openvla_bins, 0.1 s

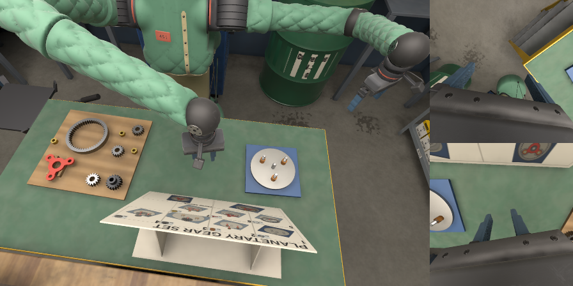R -33 45 726, -1 51 86, -99 11 -8, 40. L 511 -143 807, -2 50 87, -88 40 -25, 110. Camera 746, 2 -50 -86

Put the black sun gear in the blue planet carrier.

110 130 127 128 128 128 94 128 128 128 128 128 128 255
